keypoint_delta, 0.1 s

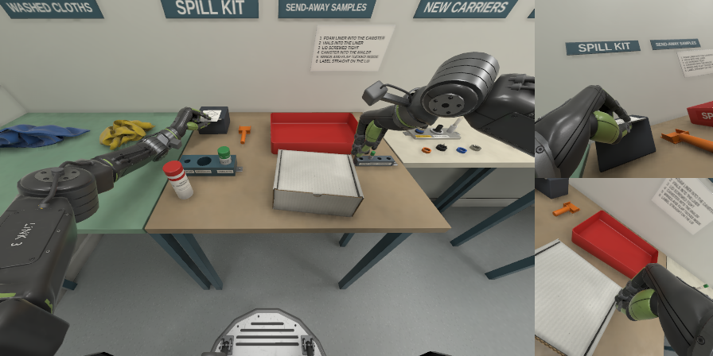R 231 291 376, -10 99 -1, -1 0 100, 0, tips 14 39 124, 21 49 125, 4 50 125, -12 51 122, -27 53 109. L -233 359 659, 64 43 64, 0 83 -56, 0, tips 15 -42 123, 18 -53 125, 6 -44 63, -10 -42 56, -22 -41 51. Base. Head 0 46. Camera 1258, 0 72 69, 100 0 0

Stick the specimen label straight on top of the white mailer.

R500500500t501503499i500501500m500500500r500500500l500500500 L500502500499501499499501500t504484493i503520490m500499499r500498499l500499500 B500500500 E499500
